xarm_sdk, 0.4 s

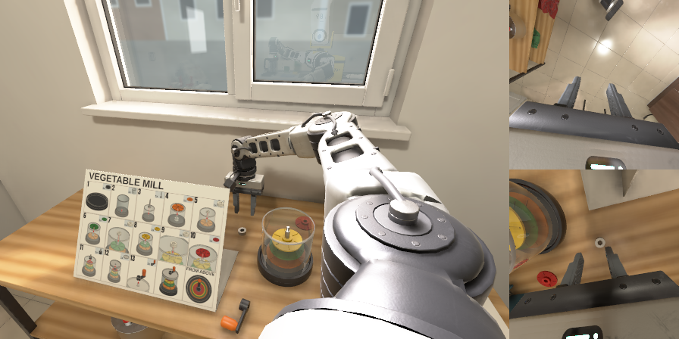R 387 -588 898, -2 7 -100, 96 27 0, 41. L 351 251 1139, 0 0 -100, -50 87 0, 49. Base. Head -62 29. Camera 83 -80 1375, 41 -77 -49, -88 -47 0
right.set_servo_cartesian([387.2, -588.0, 897.7, -179.9, -4.2, 105.5])
right.set_gripper_position(314)
left.set_servo_cartesian([350.7, 250.5, 1138.5, -180.0, 0.1, -149.9])
left.set_gripper_position(378)
base.move(0.0, 0.0, 0.0)
head.move(-62.1, 29.2)

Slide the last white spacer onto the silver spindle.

right.set_servo_cartesian([402.9, -593.7, 861.5, -179.8, -0.4, 108.3])
left.set_servo_cartesian([350.5, 250.6, 1138.4, -180.0, 0.1, -149.9])
